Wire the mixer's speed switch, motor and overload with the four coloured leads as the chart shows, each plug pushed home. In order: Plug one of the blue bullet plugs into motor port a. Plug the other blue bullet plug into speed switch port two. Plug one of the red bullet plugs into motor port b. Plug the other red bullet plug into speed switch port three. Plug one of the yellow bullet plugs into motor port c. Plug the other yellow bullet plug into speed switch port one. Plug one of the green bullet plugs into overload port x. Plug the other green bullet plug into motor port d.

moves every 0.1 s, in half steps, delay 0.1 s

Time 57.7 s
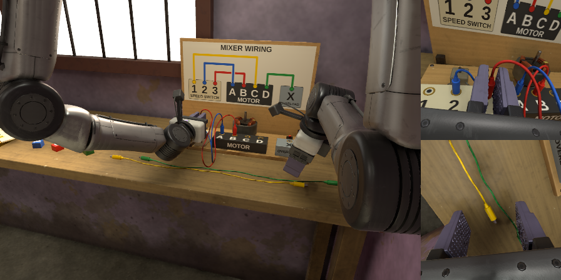C526 R549592405482594530550482585061e545543310 L490584458537500593593500463010e419544369

L503508526
L503502522
L503500518e512504504
L504500510e512502500
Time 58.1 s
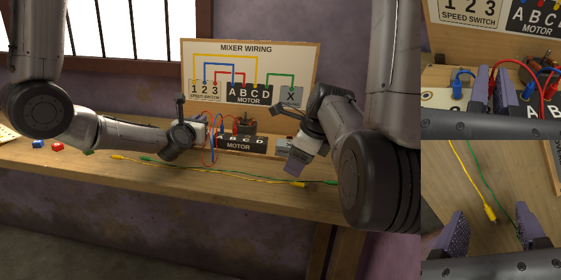C526 R549592405482594530550482585061e545543310 L491586463537500593593500463010e421546372

L504500504e504502502
hold
hold
L500500500
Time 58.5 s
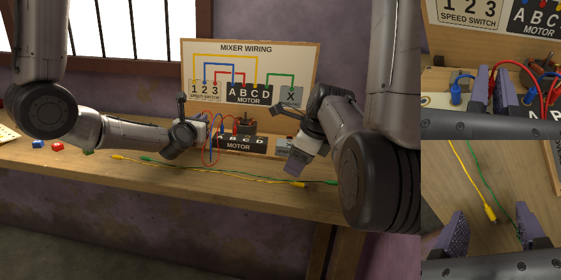C526 R549592405482594530550482585061e545543310 L491586464537500593593500463010e422546373

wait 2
L500502500
hold
L500506500
L500510500
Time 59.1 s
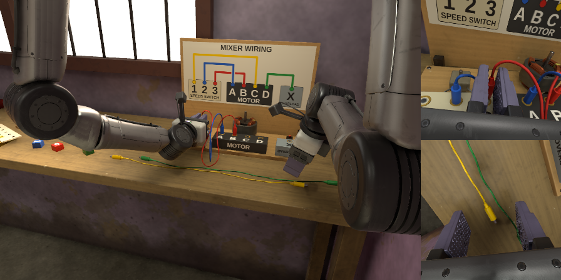C526 R549592405482594530550482585061e545543310 L491586464537500593593500463010e422546373

L500512500
L500510500
hold
L500508498
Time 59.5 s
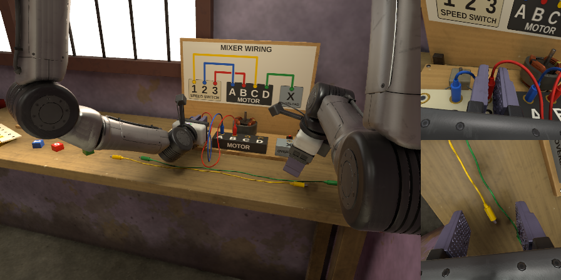C526 R549592405482594530550482585061e545543310 L491588464537499593593500463010e422546374

hold
hold
L498512498496500500500
L498518496
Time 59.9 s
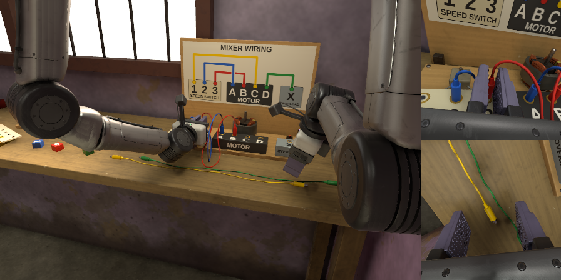C526 R549592405482594530550482585061e545543310 L491588464537499593593500463010e422546374

L498522494496500502500
L498524494494500504500
L496522492
L496522492
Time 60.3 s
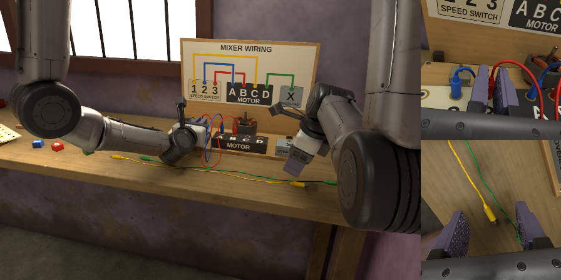C526 R549592405482594530550482585061e545543310 L491589464536499593593500464011e422546375

L496524492
hold
hold
hold
R498508498490492494460 L498514494
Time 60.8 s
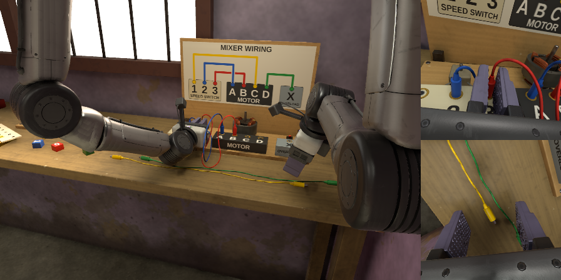C526 R549592405482594530550482585061e545543310 L491590464536499593593500464010e423546375

R498518498483484485500 L498508496496502502500
R500522500479480483500e523510533 L500502498
R500524498479480483500e525510535 L500500500498500502500
R502526496479480483500 L500498500
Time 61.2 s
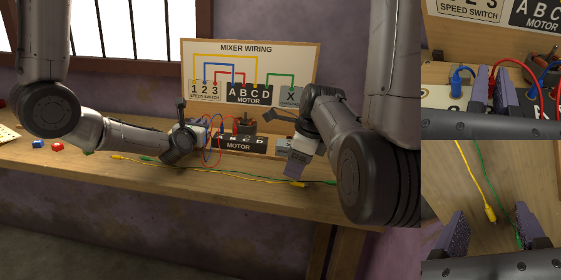C526 R549596405489598516538489592052e549545317 L491590464537500593593500463010e422546375

R502528496479482485500 L500498500500500500500
R502528496482486487500
R500526498488488492500
R500524498494494496500
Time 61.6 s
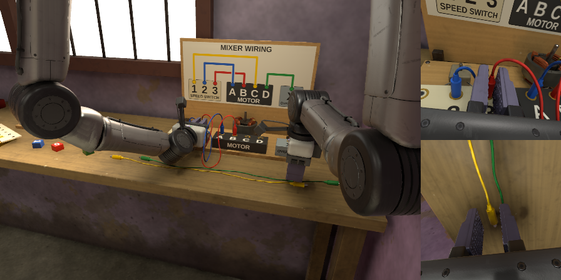C526 R549602404499600502526499597021e552547323 L491590464537500593593500463010e422546375

R500520500498498498500
R500518500
R500514500
R500510500
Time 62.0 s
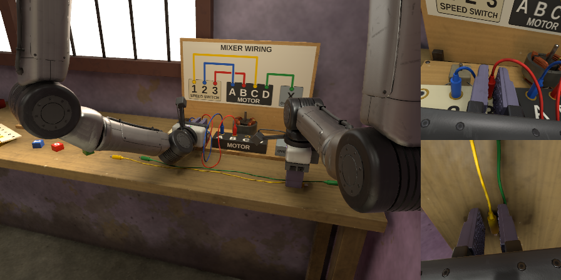C526 R549607404500600500524500597021e551547324 L491590464537500593593500463010e422546375

R500508500
hold
R500508500500500500480
hold
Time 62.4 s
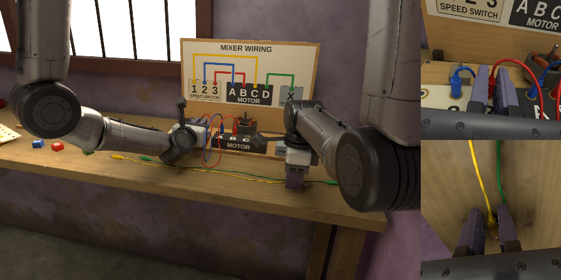C526 R549607404500600500524500597020e551547324 L491590464537500593593500463010e422546375

hold
hold
hold
hold
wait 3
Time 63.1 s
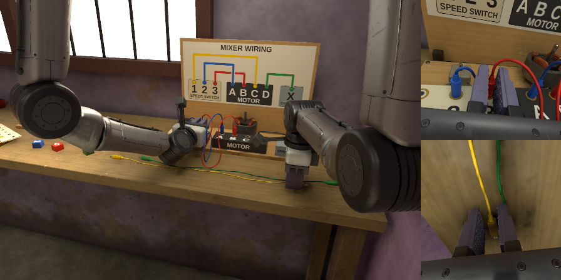C526 R550607405500600501524499597012e551547324 L491590464537500593593500463010e422546375

hold
hold
hold
L500500498500500500500
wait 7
R494488496506508506500 L500500498500500500513
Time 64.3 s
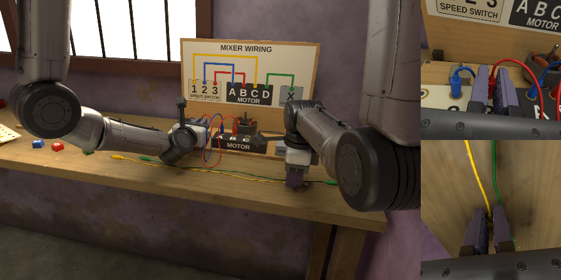C526 R550607405500600501524499597011e551547324 L491590464537500593593500463010e422546375

R490464502518516513500
R483438519535524517500
R477422535545530520500
R466420547551530522500e455488462
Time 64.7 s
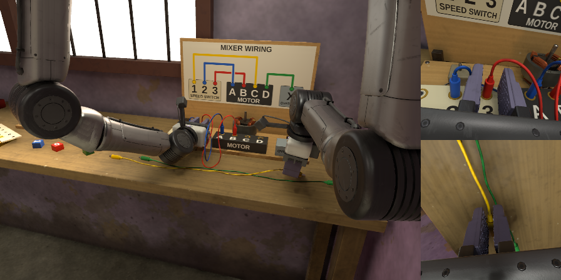C526 R546595409490596525541481589011e545545316 L491590464537500593593500463023e422546375

R460424557555530524500e453488470 L496500500
R458430564555528528500 L494494490498502504500
R455438570555526530500 L491488478496506508500
R453446576555524530500 L485480465493510514500
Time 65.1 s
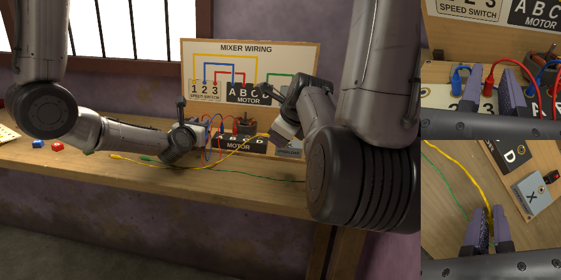C526 R537579423482575564564460565011e534543312 L490588462539503592592502461023e420545372

R453454580555524534500 L478476455493514520500
R457466586553524536500 L468472449493518526500
R461480589549524538500 L458472448491520530500
R469500585543528542500 L448476454491520534500
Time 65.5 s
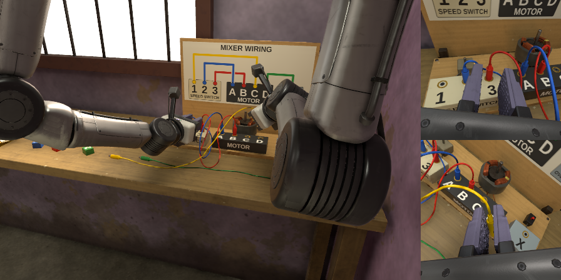C526 R528572441481540590585460535011e528544319 L483583451548517586585516449023e411539358

R479518575536532543500 L439482460489522536500
R488534556529532541500 L435488466487524536500
R497546538523532537500 L431494471483528537536
R503548520519528531500e548512548 L427500475481528539500e469468471
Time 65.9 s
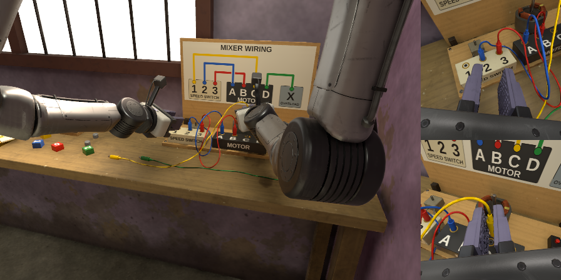C526 R525578454496514599599484506011e537548331 L469580443555540573567531432023e406530344

R506540510517524525500e533506541 L423506479479528539500e458472490
R502530502517518517500e521504535 L421512481477528539500e450476508
R502520500516512511500e515502529 L421516483474530541500
R502510500510506506500e507502516 L422520485474528541500
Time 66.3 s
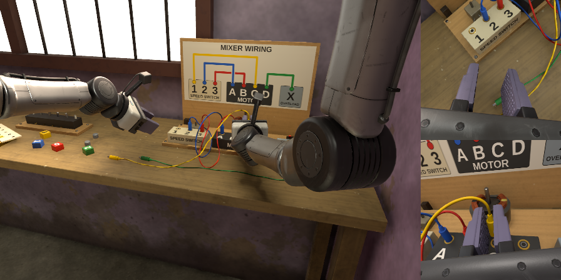C526 R525585455509501600600499491011e543549338 L452582439553568552540534415041e394524345

Re502500506 L422526487474528541500
L430532489477526539500
L442536492479526535500
L462536493481524531500
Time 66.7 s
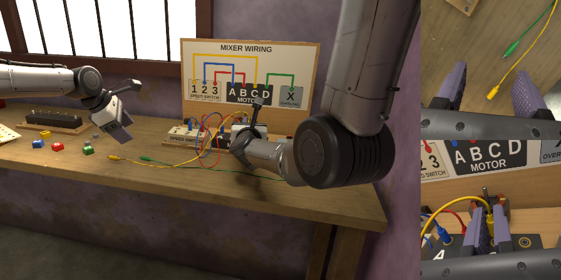C526 R526585455510500599599500490011e543549339 L437588436538588528512526404059e383521355

L480530495485520527500
L492518498491512516500
hold
hold
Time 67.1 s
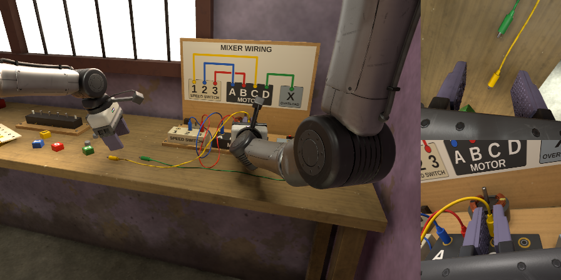C526 R526585455510500599599500490011e543549339 L434593436529594518499519402059e381522361

hold
hold
hold
hold
